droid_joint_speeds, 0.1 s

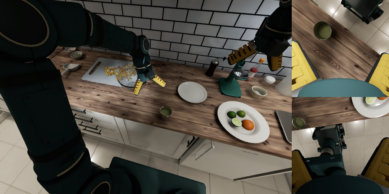R joints -18 13 -12 86 -17 84 9, 509 -231 406, 0 0 -100, 0 -100 0, 87. L joints -8 21 1 109 1 64 38, 457 101 244, -23 -31 -92, -47 87 -18, 87. Torso joints 181. Camera 84 20 663, 61 16 -78, 26 -97 0

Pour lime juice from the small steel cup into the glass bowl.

[0.00, 0.00, 0.00, 0.00, 0.00, 0.00, 0.00, 0.00, 0.15, 0.28, 0.00, 0.00, 0.48, -0.20, 0.16, 0.00, 0.000]
